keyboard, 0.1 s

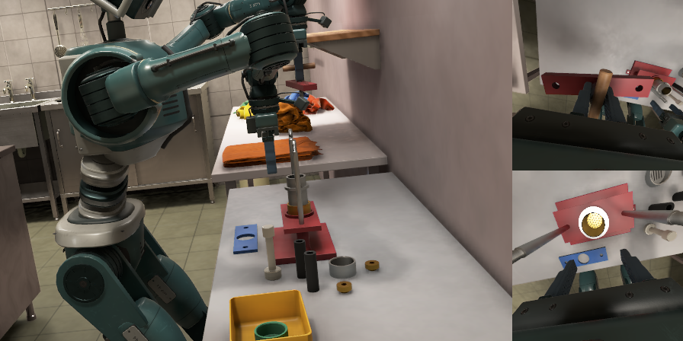R 2 296 1337, 0 100 0, 0 0 -100, 75. L 103 127 1630, -1 100 0, 0 0 -100, 22. Base. Camera 496, -2 22 97, 99 11 0

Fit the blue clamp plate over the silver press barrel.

R> a15 f1 w15 e4 L> x22
